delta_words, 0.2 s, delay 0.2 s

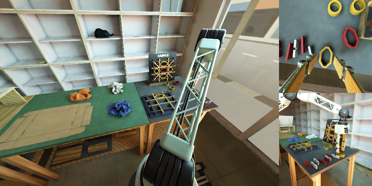R 609 583 972, -2 100 -1, -25 1 97, 69. Base. Camera 651, 0 61 79, 100 0 0

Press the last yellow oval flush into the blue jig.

R right 1 down 4 away 2 tipaway 1 tipright 1 B500500500
